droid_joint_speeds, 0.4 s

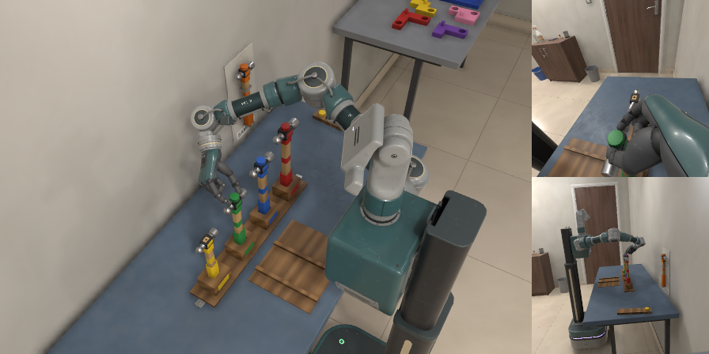R joints 104 26 -118 73 -15 83 133, 462 -11 262, -71 -1 -70, -2 100 0, 17, tips 16 25 124, 15 69 125, 7 45 63, -10 43 56, -22 42 51. Torso joints 612. Base. Camera -132 639 1304, 40 -54 -74, -83 -55 -4

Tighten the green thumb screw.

[0.00, 0.00, 0.00, -0.01, 0.00, 0.01, 0.00, 0.75, -0.003, 0.000, 0.000, 0.000, 0.000, 0.000, 0.000, -0.001, 0.020, 0.000, -0.002, 0.017, -0.001, -0.007, 0.021, 0.000, 0.000, 0.000, 0.000]
